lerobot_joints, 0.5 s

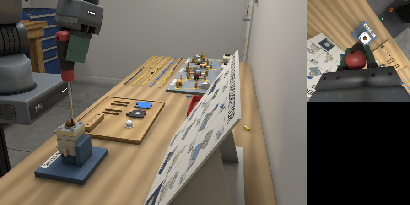R joints 31 18 91 -17 73 102, 426 -278 1094, -17 -23 -96, -80 61 0, 32. Torso joints 504. Base. Camera 707 -832 1221, -18 92 -36, 98 20 1
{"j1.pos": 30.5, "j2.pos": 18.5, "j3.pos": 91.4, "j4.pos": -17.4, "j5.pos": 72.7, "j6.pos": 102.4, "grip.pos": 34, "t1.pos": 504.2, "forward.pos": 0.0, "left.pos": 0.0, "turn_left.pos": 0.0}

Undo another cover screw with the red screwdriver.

{"j1.pos": 31.9, "j2.pos": 25.2, "j3.pos": 83.1, "j4.pos": -14.0, "j5.pos": 82.3, "j6.pos": 130.3, "grip.pos": 0, "t1.pos": 504.2, "forward.pos": 0.2, "left.pos": 0.0, "turn_left.pos": 0.0}
